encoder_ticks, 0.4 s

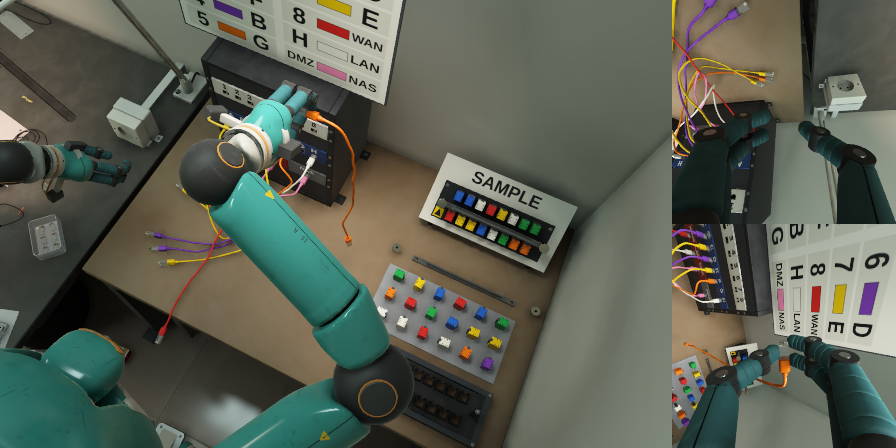R joints 104 59 -50 103 60 -91 61, 581 -146 525, 84 2 -54, 54 2 84, 6, tips 0 -12 145, 12 11 146, -12 12 146. L joints 52 75 -41 126 54 -69 -37, 502 253 196, 62 -12 -78, 19 98 1, 31, tips 0 25 146, 12 -23 147, -12 -23 146. Torso joints 481. Base. Camera 162 -394 1171, 40 17 -90, 46 -89 3
3234,2720,1481,3223,2725,1012,2738,6,0,-12,145,12,11,146,-12,12,146,2640,2906,1577,3479,2658,1265,1627,31,0,25,146,12,-23,147,-12,-23,146,481,0,0,2048

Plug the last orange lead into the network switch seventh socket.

3224,2663,1463,3221,2749,970,2778,0,0,0,140,12,1,142,-12,0,141,2640,2906,1577,3479,2658,1265,1627,31,0,25,146,12,-24,146,-12,-23,146,481,0,0,2048
